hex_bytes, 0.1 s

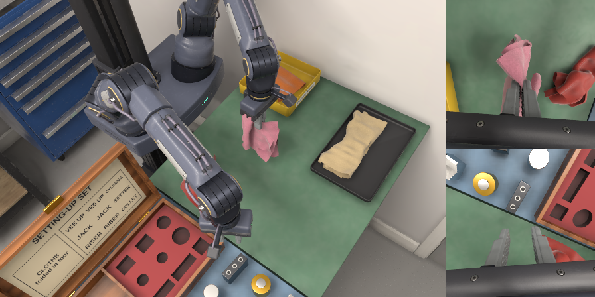R -78 909 351, 0 100 0, -99 0 15, 30. L 8 908 682, -4 100 -5, -65 -7 -75, 3. Camera 1091, -9 83 55, 99 10 0

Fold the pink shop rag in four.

800800800800800800BA87B57657F1800800800FFF
